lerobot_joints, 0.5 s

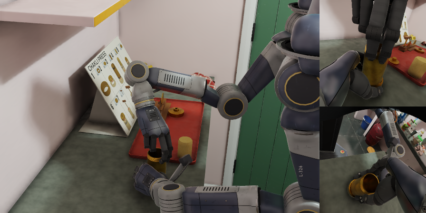R joints -25 46 0 58 37 -115 -102, 431 55 915, 0 0 -100, -76 65 -1, 64, tips 15 7 124, 24 86 125, 6 86 125, -10 40 66, -21 39 59. L joints -4 -7 10 84 75 -55 -38, 429 52 826, 1 -79 -61, -96 16 -23, 58, tips 15 -10 124, 21 -83 126, 5 -83 125, -13 -83 121, -28 -80 109. Torso joints 638. Base. Camera 121 926 1511, 30 -85 -44, -94 -35 3
{"right_j1.pos": -24.7, "right_j2.pos": 45.6, "right_j3.pos": 0.3, "right_j4.pos": 57.7, "right_j5.pos": 36.6, "right_j6.pos": -115.4, "right_j7.pos": -102.3, "right_grip.pos": 67, "right_thumb_x.pos": 14.9, "right_thumb_y.pos": 7.3, "right_thumb_z.pos": 124.5, "right_index_x.pos": 24.2, "right_index_y.pos": 86.1, "right_index_z.pos": 125.2, "right_middle_x.pos": 6.0, "right_middle_y.pos": 86.4, "right_middle_z.pos": 125.0, "right_ring_x.pos": -9.7, "right_ring_y.pos": 39.8, "right_ring_z.pos": 65.8, "right_little_x.pos": -21.4, "right_little_y.pos": 39.0, "right_little_z.pos": 59.4, "left_j1.pos": -3.5, "left_j2.pos": -6.8, "left_j3.pos": 9.6, "left_j4.pos": 83.8, "left_j5.pos": 75.2, "left_j6.pos": -55.3, "left_j7.pos": -38.3, "left_grip.pos": 60, "left_thumb_x.pos": 15.5, "left_thumb_y.pos": -10.4, "left_thumb_z.pos": 124.3, "left_index_x.pos": 21.3, "left_index_y.pos": -82.6, "left_index_z.pos": 125.5, "left_middle_x.pos": 4.5, "left_middle_y.pos": -83.2, "left_middle_z.pos": 125.2, "left_ring_x.pos": -13.0, "left_ring_y.pos": -82.8, "left_ring_z.pos": 121.2, "left_little_x.pos": -27.7, "left_little_y.pos": -80.5, "left_little_z.pos": 108.8, "t1.pos": 638.2, "forward.pos": 0.0, "left.pos": 0.0, "turn_left.pos": 0.0}

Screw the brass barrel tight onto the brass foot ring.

{"right_j1.pos": -17.1, "right_j2.pos": 61.1, "right_j3.pos": -43.5, "right_j4.pos": 38.1, "right_j5.pos": 65.6, "right_j6.pos": -115.3, "right_j7.pos": -127.3, "right_grip.pos": 66, "right_thumb_x.pos": 14.7, "right_thumb_y.pos": 7.6, "right_thumb_z.pos": 124.5, "right_index_x.pos": 24.2, "right_index_y.pos": 85.7, "right_index_z.pos": 125.2, "right_middle_x.pos": 6.5, "right_middle_y.pos": 86.4, "right_middle_z.pos": 125.0, "right_ring_x.pos": -9.8, "right_ring_y.pos": 39.9, "right_ring_z.pos": 65.6, "right_little_x.pos": -21.2, "right_little_y.pos": 38.9, "right_little_z.pos": 59.5, "left_j1.pos": -3.6, "left_j2.pos": -6.8, "left_j3.pos": 9.6, "left_j4.pos": 83.6, "left_j5.pos": 75.3, "left_j6.pos": -55.2, "left_j7.pos": -38.4, "left_grip.pos": 44, "left_thumb_x.pos": 14.5, "left_thumb_y.pos": -22.3, "left_thumb_z.pos": 123.3, "left_index_x.pos": 21.1, "left_index_y.pos": -77.8, "left_index_z.pos": 125.1, "left_middle_x.pos": 4.0, "left_middle_y.pos": -81.2, "left_middle_z.pos": 125.3, "left_ring_x.pos": -12.9, "left_ring_y.pos": -80.8, "left_ring_z.pos": 120.9, "left_little_x.pos": -27.6, "left_little_y.pos": -80.3, "left_little_z.pos": 108.9, "t1.pos": 638.6, "forward.pos": 0.0, "left.pos": 0.0, "turn_left.pos": 0.0}
